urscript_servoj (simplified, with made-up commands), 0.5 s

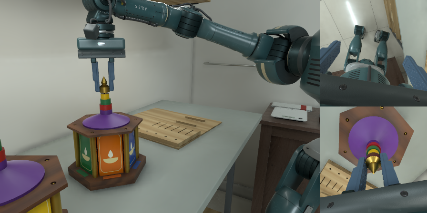R joints 114 34 -113 52 -70 96 -60, 588 -332 239, -1 0 -100, 97 -26 -1, 24. L joints 154 11 -112 77 -29 101 -121, 352 26 451, 0 0 -100, 0 -100 0, 110. Torso joints 377. Base. Camera 749 263 345, -46 -85 -26, -88 48 1
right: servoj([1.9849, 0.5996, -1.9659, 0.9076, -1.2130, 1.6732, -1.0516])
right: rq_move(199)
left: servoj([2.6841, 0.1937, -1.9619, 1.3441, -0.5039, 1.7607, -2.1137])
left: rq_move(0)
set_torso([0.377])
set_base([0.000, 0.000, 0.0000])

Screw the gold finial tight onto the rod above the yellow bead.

right: servoj([1.9897, 0.6056, -1.9820, 0.9209, -1.2004, 1.6610, -0.6736])
right: rq_move(211)
left: servoj([2.6837, 0.1929, -1.9619, 1.3429, -0.5040, 1.7611, -2.1139])
set_base([0.000, 0.000, 0.0001])
